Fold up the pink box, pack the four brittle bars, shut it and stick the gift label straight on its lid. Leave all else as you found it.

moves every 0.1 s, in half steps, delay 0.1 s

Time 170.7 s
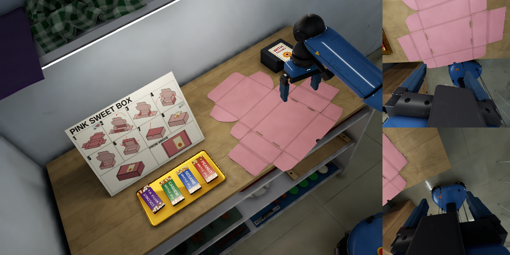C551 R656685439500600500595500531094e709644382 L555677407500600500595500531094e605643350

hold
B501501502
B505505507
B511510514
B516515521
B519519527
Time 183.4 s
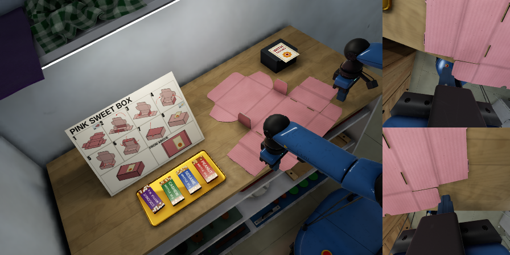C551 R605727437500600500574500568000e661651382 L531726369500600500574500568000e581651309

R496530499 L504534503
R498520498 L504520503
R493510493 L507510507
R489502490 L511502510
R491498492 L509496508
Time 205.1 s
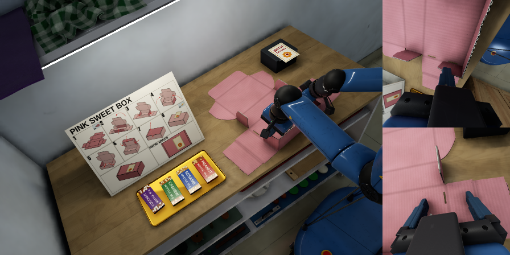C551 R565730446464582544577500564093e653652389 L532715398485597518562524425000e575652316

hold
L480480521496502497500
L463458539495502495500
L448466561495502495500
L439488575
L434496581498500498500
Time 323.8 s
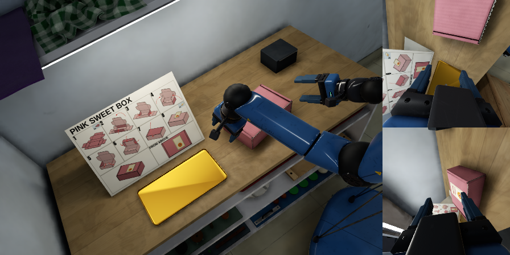C551 R560694427423536553525593472070e683653389 L492695391477594525563534430070e567650326

hold
hold
hold
hold
hold
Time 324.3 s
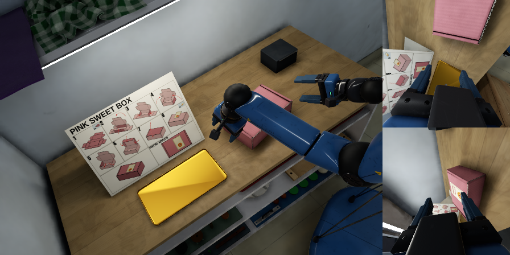C551 R560694427423536553525593472070e683653389 L492695391477594525563534430070e567650326

hold
hold
hold
hold
hold
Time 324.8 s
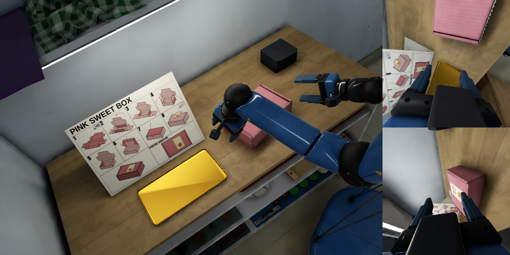C551 R560694427423536553525593472070e683653389 L492695391477594525563534430070e567650326

hold
hold
hold
hold
hold
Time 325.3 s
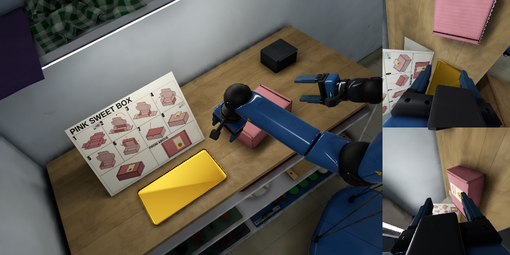C551 R560694427423536553525593472070e683653389 L492695391477594525563534430070e567650326

done
